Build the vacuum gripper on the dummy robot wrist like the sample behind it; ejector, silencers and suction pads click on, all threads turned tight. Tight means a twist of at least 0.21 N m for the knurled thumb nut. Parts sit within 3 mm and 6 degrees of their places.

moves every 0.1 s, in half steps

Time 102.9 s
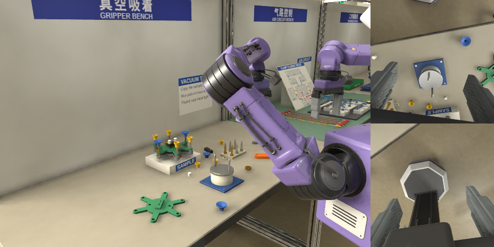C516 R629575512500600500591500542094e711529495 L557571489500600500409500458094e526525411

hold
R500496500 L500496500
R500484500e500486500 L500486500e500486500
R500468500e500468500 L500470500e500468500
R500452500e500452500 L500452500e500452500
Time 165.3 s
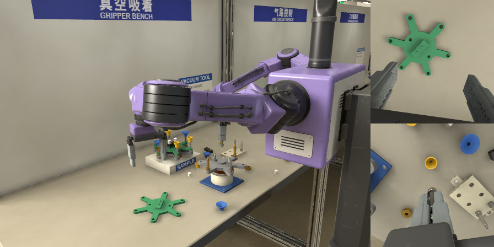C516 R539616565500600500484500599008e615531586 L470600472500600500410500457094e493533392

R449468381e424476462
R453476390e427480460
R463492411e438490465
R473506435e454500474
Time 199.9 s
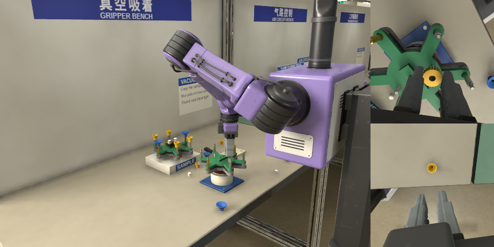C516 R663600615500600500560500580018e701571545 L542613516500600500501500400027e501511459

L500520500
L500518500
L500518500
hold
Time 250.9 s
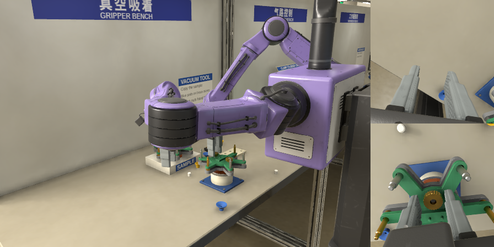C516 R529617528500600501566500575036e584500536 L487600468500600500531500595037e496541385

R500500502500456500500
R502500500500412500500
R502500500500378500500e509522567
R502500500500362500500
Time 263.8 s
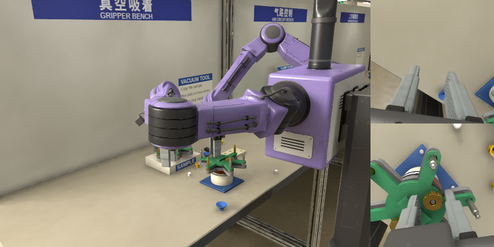C516 R529618528500600500474500597036e587507553 L487600468500600500531500595037e496541385

R500500500500354500500
R500500500500354500500
R500500502500354500500e515552556
R500500502500354500500
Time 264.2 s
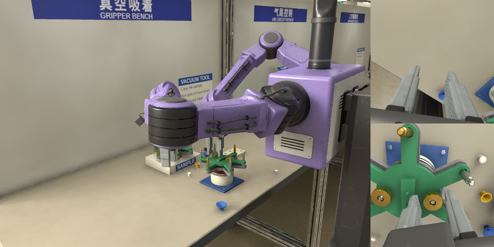C516 R529618528500600500412500548036e588514562 L487600468500600500531500595037e496541385

R500500500500354500500
R500500500500356500500e514552542
R500500500500356500500
R502500500500354500500
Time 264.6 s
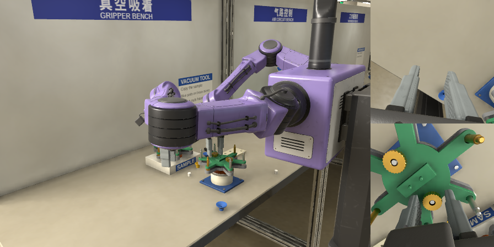C516 R529618528500600500408500461036e590523569 L487600468500600500531500595037e496541385

R502500502500354500500e512550531
R500500500498354500500
R500500500498354500500
R500500500498354500500e510546520
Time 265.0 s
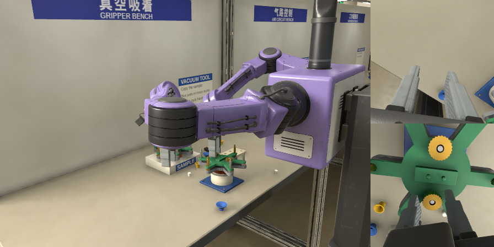C516 R529618528501600500464500407036e592530573 L487600468500600500531500595037e496541385

R500500500500354502500
R500500500500354502500e510552518
R500500500500354500500
R500500500500362500500
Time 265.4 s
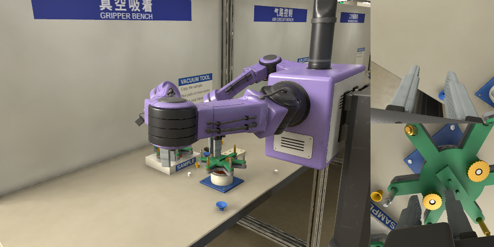C516 R529618528500600500542500409036e593538576 L487600468500600500531500595037e496541385

R500502500500400500500
R500502500500442500500
R500500500
R502500500500494500486
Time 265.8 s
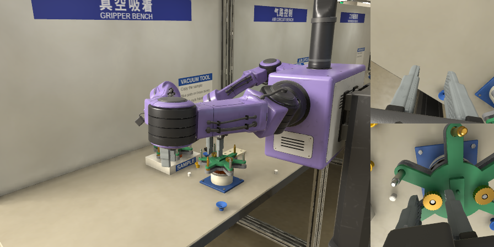C516 R529618528500600500577500436036e594541577 L487600468500600500531500595037e496541385

hold
hold
R502500500500500500500
R502500500500500500495
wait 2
R502500500500544500500e498492498
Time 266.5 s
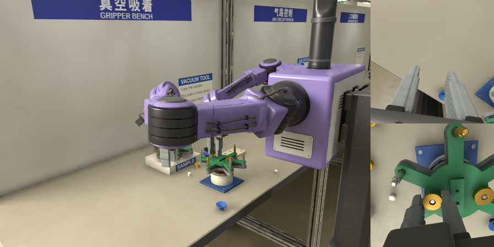C516 R529618528500600500577500437027e594541577 L487600468500600500531500595037e496541385

R502500500500590500500
R502500500500628500500e494468491
R502500500500642500500
R502500500500646500500e493458486
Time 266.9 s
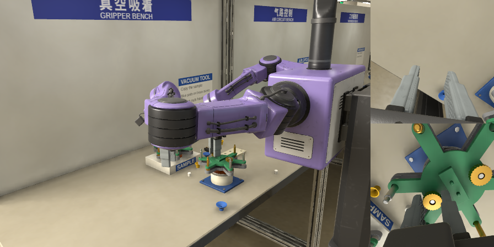C516 R529618528500600500532500405027e593537576 L487600468500600500531500595037e496541385

R502500500500648500500
R502500500500648500500e491456482
R502500500500648498500
R502500500500646498500
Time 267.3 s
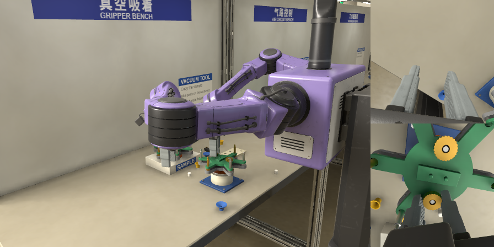C516 R529618528500600500453499412027e592530573 L487600468500600500531500595037e496541385

R500500498500646498500e488452471
R500500498500646500500
R500500498500648500500
R500500498500648500500e489450463
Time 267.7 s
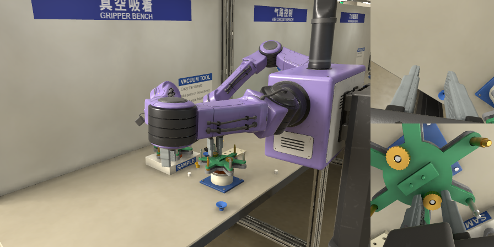C516 R529618529500600500404499472027e590522568 L487600468500600500531500595037e496541385

R500500498500648500500
R500500498500648498500
R500500498500648498500e488452451
R500500500500648500500
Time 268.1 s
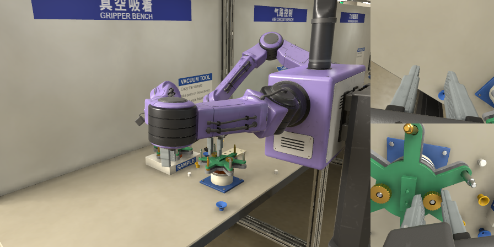C516 R529618529500600500409500542027e588513561 L487600468500600500531500595037e496541385

R500500500500646500500
R500498500500646500500
R500498500500646500500e487460436
R500498500500648500500
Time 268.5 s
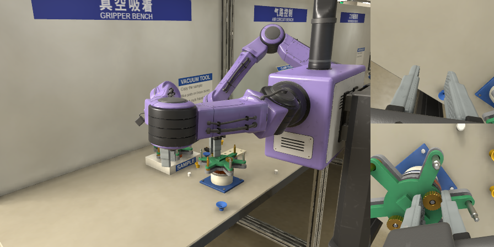C516 R529618528500600500467500594027e586506552 L487600468500600500531500595037e496541385

R500498500502648500500
R500498500502648500500
R500498500502640500510e489478434
R500498500500602500509
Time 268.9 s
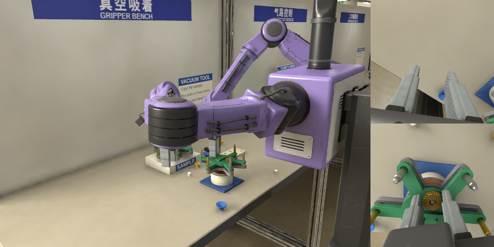C516 R529618528500600500546500589029e585501540 L487600468500600500531500595037e496541385

hold
R500500502500522500500
R500500502500498500500
R500500500500456500500
